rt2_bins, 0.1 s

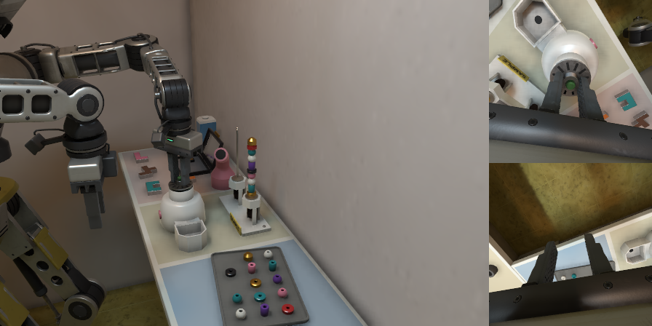R 391 -263 1003, 0 0 -100, -25 97 0, 40. L 475 30 927, 0 1 -100, -88 48 0, 22. Camera 704 -945 1438, -7 90 -43, 100 8 0

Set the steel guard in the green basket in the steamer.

0 128 128 128 128 128 128 162 128 128 127 128 128 128 214
